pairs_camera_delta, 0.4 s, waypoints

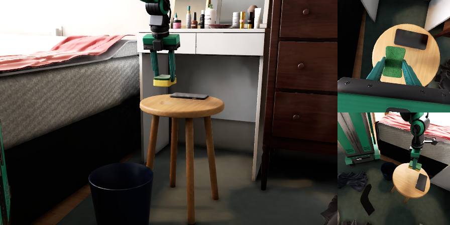R -15 -134 1274, 9 88 47, 94 8 -32, 53. Camera 711, 0 -97 -24

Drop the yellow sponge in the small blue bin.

position x=-6 y=-1 z=-11 rotation rx=-0.7 ry=+0.0 rz=+0.1 grip=-2
